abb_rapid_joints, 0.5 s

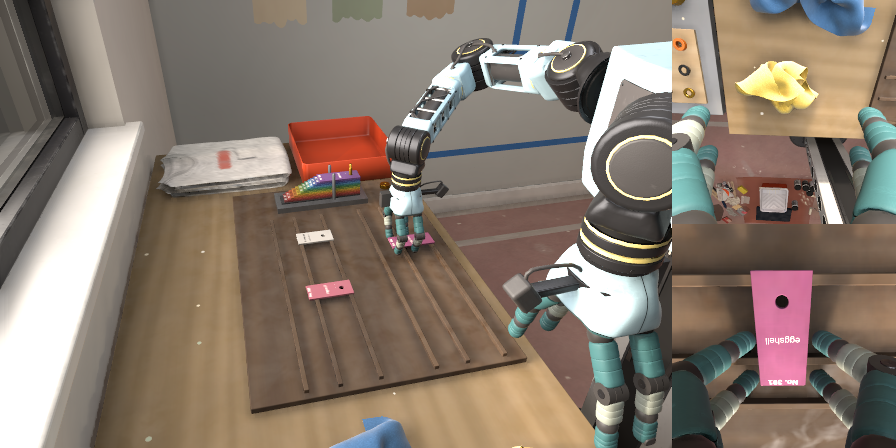R joints 45 81 -69 124 71 -75 -43, 355 -316 828, 0 0 -100, 3 100 0, 43, tips 19 -30 130, 19 30 131, -19 30 131, -19 -30 131. L joints 98 64 -79 114 -79 106 -38, 418 259 1071, 0 0 -100, 0 -100 0, 112, tips 19 66 131, 19 -66 131, -19 -66 131, -19 66 131. Torso joints 690. Base. Camera 704 509 1434, -20 -82 -54, -97 25 -1
T_ROB_R: MoveAbsJ [45.1,80.8,-68.5,124.4,71.1,-74.9,-43.4], vmax, fine, tool0;
T_ROB_R: g_MoveTo 43.4;
T_ROB_R: Set_thumb [18.5,-29.8,130.4];
T_ROB_R: Set_index [18.6,29.8,130.6];
T_ROB_R: Set_middle [-18.6,30.0,130.8];
T_ROB_R: Set_ring [-18.6,-29.8,130.6];
T_ROB_L: MoveAbsJ [98.3,63.9,-78.5,113.5,-78.8,105.8,-38.4], vmax, fine, tool0;
T_ROB_L: g_MoveTo 111.7;
T_ROB_L: Set_thumb [18.6,66.1,131.0];
T_ROB_L: Set_index [18.6,-66.1,131.0];
T_ROB_L: Set_middle [-18.6,-66.1,131.0];
T_ROB_L: Set_ring [-18.6,66.1,131.0];
Set_torso [690.0];
Set_base [0.0,0.0,0.0];

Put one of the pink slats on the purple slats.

T_ROB_R: g_MoveTo 22.6;
T_ROB_R: Set_thumb [18.5,-25.8,130.4];
T_ROB_R: Set_index [18.6,24.5,130.7];
T_ROB_R: Set_middle [-18.6,25.0,130.8];
T_ROB_R: Set_ring [-18.6,-24.5,130.6];
Set_base [0.1,0.1,0.0];
